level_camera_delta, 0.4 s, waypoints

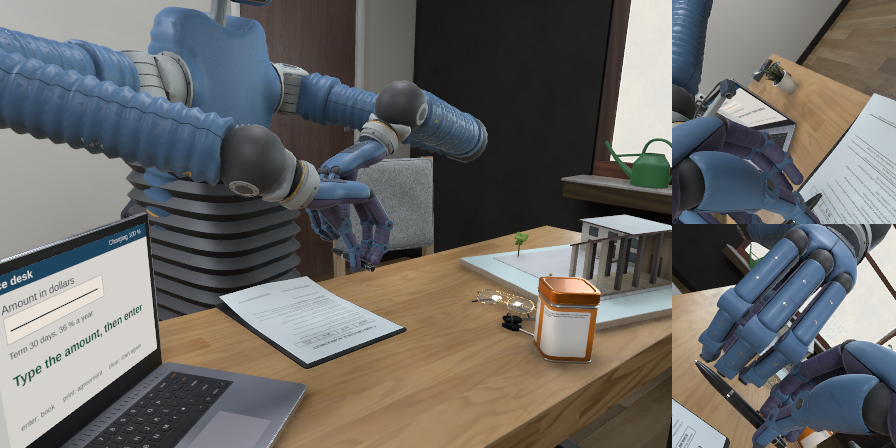R 39 235 745, 35 92 18, 77 -39 50, 8, tips 15 29 144, 23 52 142, 6 51 142, -11 48 138. L 7 215 817, -5 98 -17, 83 14 54, 28, tips 15 -20 145, 23 -63 142, 6 -63 143, -10 -64 137. Camera 362, 0 24 97, 100 -1 0

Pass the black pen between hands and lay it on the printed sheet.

R495499504502499499492t501513500i499495498m500497499r500499499 L502526482500500500500t500500500i500500500m500500499r500500500
